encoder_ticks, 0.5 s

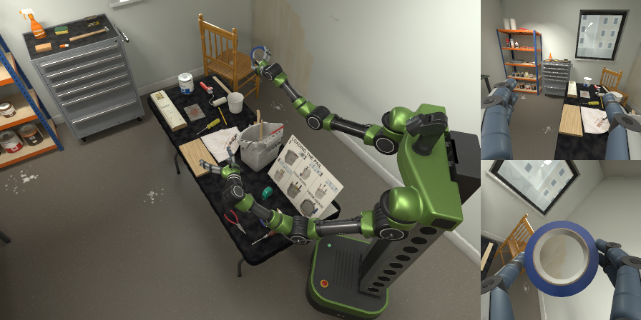R joints 25 70 52 -16 -60 63, 827 -697 501, 37 -93 4, -63 -22 75, 100, tips 0 -59 146, 12 58 147, -12 58 147. L joints 3 49 77 81 -82 36, 834 65 444, 82 -58 -2, -58 -82 -4, 126, tips 0 75 145, 12 -74 147, -12 -74 147. Torso joints 497. Base. Camera 446 949 1565, 19 -61 -77, -96 -29 -1
2329,2842,2634,1868,1371,2768,100,0,-59,146,12,58,147,-12,58,147,2082,2611,2921,2972,1116,2452,126,0,75,145,12,-74,147,-12,-74,147,497,0,0,2048

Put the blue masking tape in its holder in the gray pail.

2384,2771,2626,1701,1521,2658,85,0,-48,147,12,48,148,-12,48,148,2083,2611,2921,2972,1116,2452,126,0,75,145,12,-74,147,-12,-74,147,497,0,0,2048
